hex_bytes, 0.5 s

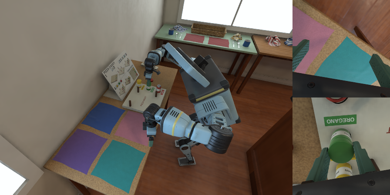R 48 852 1077, 1 100 -1, -17 -1 -98, 42. L 45 776 485, 0 100 0, 4 0 -100, 110. Base. Camera 1749, 2 69 72, 100 -3 0

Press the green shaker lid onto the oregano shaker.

7FC8088107FD7F880066D800800800800800800000800800800
